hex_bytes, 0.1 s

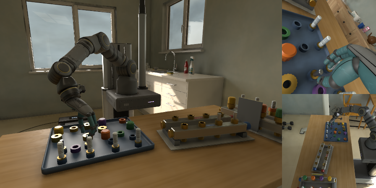R -180 239 514, 0 100 0, 82 0 -57, 29, tips 12 18 105, 20 60 105, 6 60 106. Base. Camera 307, 0 21 98, 100 0 0

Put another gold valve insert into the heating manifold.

800800800800800800A2E800800800800800800800800800800800800
